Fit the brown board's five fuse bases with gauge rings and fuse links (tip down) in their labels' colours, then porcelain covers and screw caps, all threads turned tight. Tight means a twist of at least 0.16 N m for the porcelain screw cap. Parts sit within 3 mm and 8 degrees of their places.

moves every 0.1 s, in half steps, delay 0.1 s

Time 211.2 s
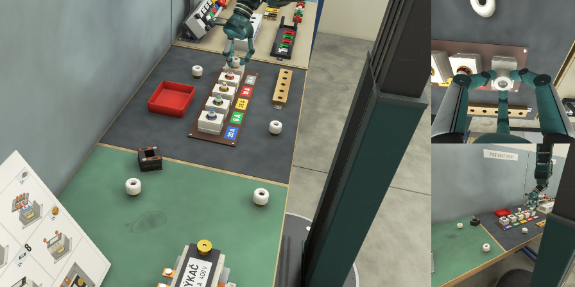C539 R530669575500600498573501569029t500477652i520511651m481511652e558589528

R499498498503554501500i488490493m513489492
R499498498503536501500i488490494m513489493
R500498500502526499500i487490494m513489493
R500500500500492500500i487489493m514488492
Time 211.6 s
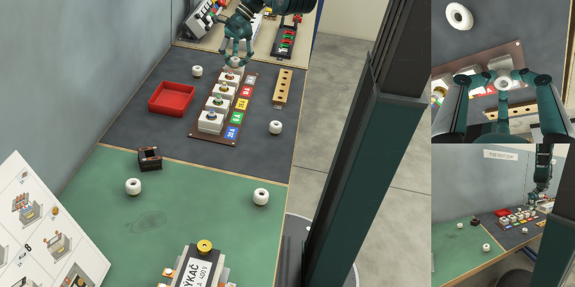C539 R530669575500600499590501544030t500478652i521512652m480512652e560593522

Rt500512495i486489493m514488492
Ri486489492m514488492
R500500500500502500500i486489492m514488492
Ri486489492m514488492
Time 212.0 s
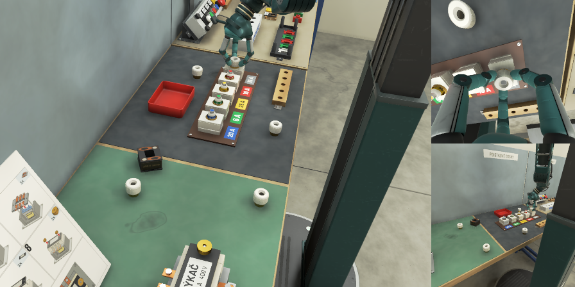C539 R530669575500600499586501551029t500478652i521512652m480511652e560592523

R500500500500512500500i486489493m514488492
R500500500500536500500i486489493m514488492
R500500500500556500500i486489493m514488492
R503500501500558500500i486489493m515488492
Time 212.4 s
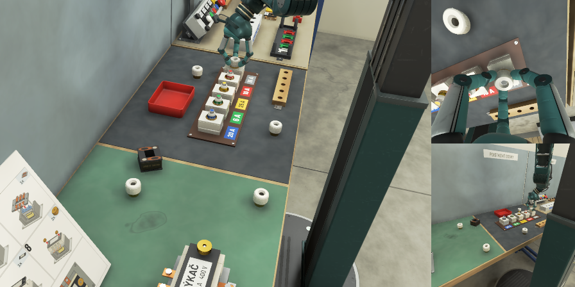C539 R530669575500600498595501530030t500478652i521512652m480512652e561594519

R502500499500546500500i486489492m515488492
R500500500502524499500i486489493m514489493
Ri485489492m513489493
R500500500500502500500i486489493m513489493
